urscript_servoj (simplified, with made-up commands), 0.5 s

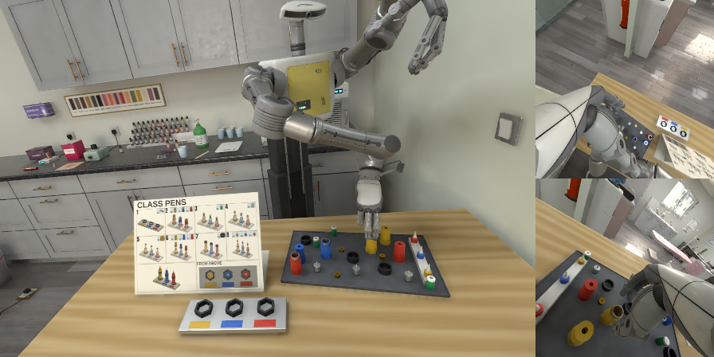R joints 74 38 -89 89 -131 88 -56, 627 -163 90, 0 -1 -100, 64 -77 1, 49, tips 13 18 134, 25 84 136, 6 83 135, -11 43 72. L joints 110 2 -31 33 71 -101 81, 693 -203 585, -43 -54 -73, -79 -17 59, 104, tips 9 10 133, 25 -112 135, 6 -113 135, -11 -113 131. Torso joints 895. Base. Camera 1109 -708 593, -83 38 -40, 46 88 -12
right: servoj([1.2944, 0.6631, -1.5608, 1.5481, -2.2854, 1.5428, -0.9793])
right: rq_move(134)
right: set_thumb([0.013, 0.018, 0.134])
right: set_index([0.025, 0.084, 0.136])
right: set_middle([0.006, 0.083, 0.135])
right: set_ring([-0.011, 0.043, 0.072])
left: servoj([1.9224, 0.0381, -0.5473, 0.5801, 1.2457, -1.7580, 1.4214])
left: rq_move(0)
left: set_thumb([0.009, 0.010, 0.133])
left: set_index([0.025, -0.112, 0.135])
left: set_middle([0.006, -0.113, 0.135])
left: set_ring([-0.011, -0.113, 0.131])
set_torso([0.895])
set_base([0.000, 0.000, 0.0000])

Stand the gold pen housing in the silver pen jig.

right: servoj([1.2911, 0.6572, -1.5623, 1.5424, -2.2884, 1.5408, -0.9775])
right: rq_move(142)
right: set_thumb([0.014, 0.021, 0.134])
right: set_index([0.025, 0.081, 0.136])
right: set_middle([0.006, 0.081, 0.135])
right: set_ring([-0.011, 0.043, 0.071])
set_base([0.000, 0.000, 0.0005])
